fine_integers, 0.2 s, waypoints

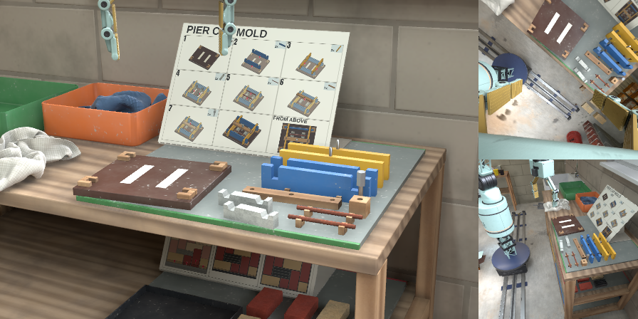R 156 -656 342, -1 0 -100, 0 -100 0, 176. Base. Camera -1149 -604 603, 94 -12 -33, -14 -99 -2
15649,-65613,34231,-31391,-4,126,17592,0,0,0

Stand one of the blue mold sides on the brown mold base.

15685,-65578,34246,-31415,1,1,17598,-1107,-1745,392
